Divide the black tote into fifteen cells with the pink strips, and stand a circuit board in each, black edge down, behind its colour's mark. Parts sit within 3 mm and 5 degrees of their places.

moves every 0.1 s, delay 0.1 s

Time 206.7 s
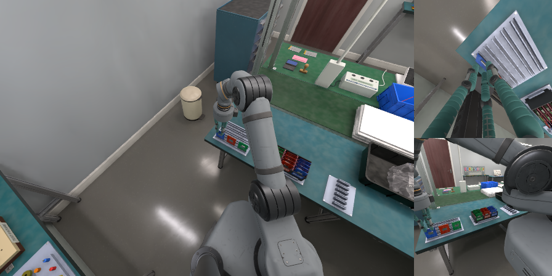C558 R520685379500600499556501583022e531574335

R500506500500500500500
hold
hold
hold
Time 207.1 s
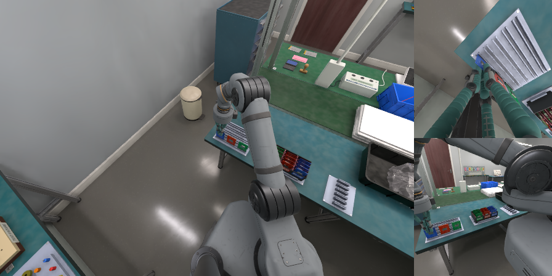C558 R520687379500600499556501583006e531575336

R500486500
R500470500
R501455500
R504450498
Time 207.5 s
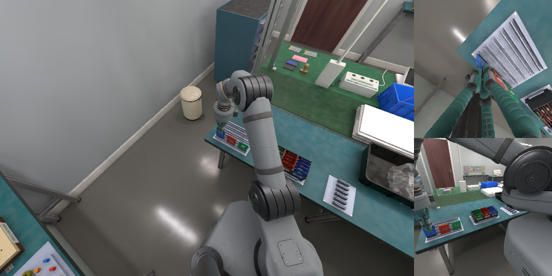C558 R520681379500600500556500583005e532571333

R517457493
R533469487
R546484482
R551495480
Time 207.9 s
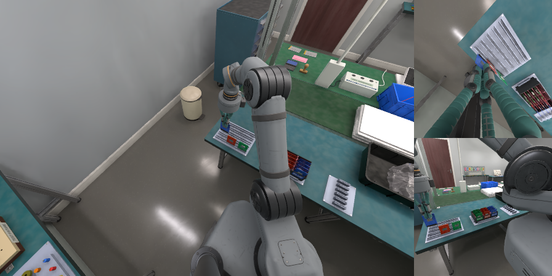C558 R530662376500600500556500583005e541558324

R552501479
R552501480
R552500480
R552500479
